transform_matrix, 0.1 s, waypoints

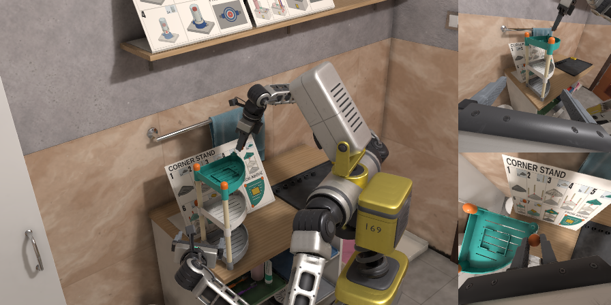R 474 -100 377, 35 6 -94, 15 -99 0, 22. L 356 320 293, 48 -84 -24, -88 -45 -17, 110. Base. Camera -363 1192 1171, 50 -73 -47, -84 -54 -6
right matrix: 0.925 0.149 0.349 0.474 0.139 -0.989 0.055 -0.100 0.353 -0.003 -0.935 0.377; gripper: 0.022
left matrix: -0.037 -0.876 0.480 0.356 -0.297 -0.449 -0.843 0.320 0.954 -0.174 -0.244 0.293; gripper: 0.110
base: 0.000 0.000 0.000

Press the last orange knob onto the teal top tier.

right matrix: 0.926 0.144 0.350 0.479 0.134 -0.990 0.054 -0.099 0.354 -0.003 -0.935 0.377; gripper: 0.000
left matrix: -0.040 -0.880 0.473 0.356 -0.296 -0.442 -0.847 0.320 0.954 -0.174 -0.243 0.293
